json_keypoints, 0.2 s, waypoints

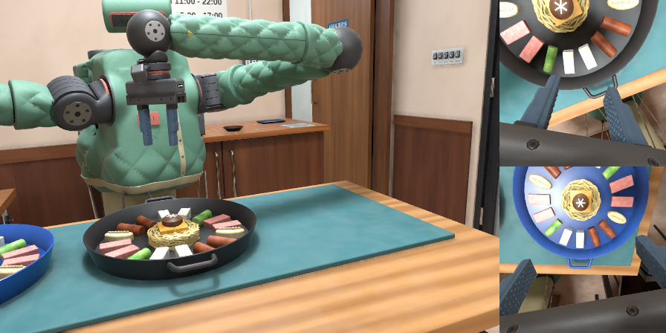R 535 -569 291, 0 0 -100, 0 -100 0, 110. L 568 -186 201, 0 0 -100, -81 -59 0, 49. Base. Camera 1332 -498 313, -80 56 -22, 58 81 -5
{"right": {"points": [534.9, -569.3, 410.7, 534.7, -504.3, 290.7, 534.7, -634.3, 290.6]}, "left": {"points": [567.9, -185.7, 321.3, 540.3, -205.9, 201.2, 595.9, -165.2, 201.3]}, "base": [0.0, 0.0, 0.000]}

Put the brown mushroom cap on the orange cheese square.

{"done": true}
